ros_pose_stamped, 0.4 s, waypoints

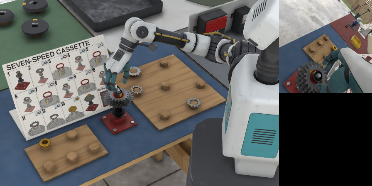R 430 -380 186, 0 1 -100, 57 82 1, 48, tips 15 15 124, 23 78 125, 6 78 125, -10 41 65, -22 40 59. Base. Camera 226 955 1296, 7 -76 -65, -99 -12 3
pose: {position: {x: 0.4297, y: -0.3796, z: 0.1865}, orientation: {x: -0.301, y: -0.954, z: -0.005, w: 0.003}}
gripper: {position: 0.0481}
thumb: {thumb_x: 0.0155, thumb_y: 0.0150, thumb_z: 0.1242}
index: {index_x: 0.0233, index_y: 0.0782, index_z: 0.1255}
middle: {middle_x: 0.0061, middle_y: 0.0780, middle_z: 0.1253}
ring: {ring_x: -0.0102, ring_y: 0.0414, ring_z: 0.0647}
little: {little_x: -0.0219, little_y: 0.0402, little_z: 0.0586}
base: {forward: 0.0000, left: 0.0000, turn_left: 0.000}

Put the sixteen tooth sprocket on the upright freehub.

pose: {position: {x: 0.4303, y: -0.3845, z: 0.2065}, orientation: {x: -0.301, y: -0.953, z: -0.005, w: 0.003}}
gripper: {position: 0.0827}
thumb: {thumb_x: 0.0155, thumb_y: -0.0019, thumb_z: 0.1242}
index: {index_x: 0.0233, index_y: 0.0962, index_z: 0.1255}
middle: {middle_x: 0.0061, middle_y: 0.0960, middle_z: 0.1253}
ring: {ring_x: -0.0102, ring_y: 0.0404, ring_z: 0.0657}
little: {little_x: -0.0208, little_y: 0.0389, little_z: 0.0599}
base: {forward: -0.0003, left: -0.0001, turn_left: 0.000}
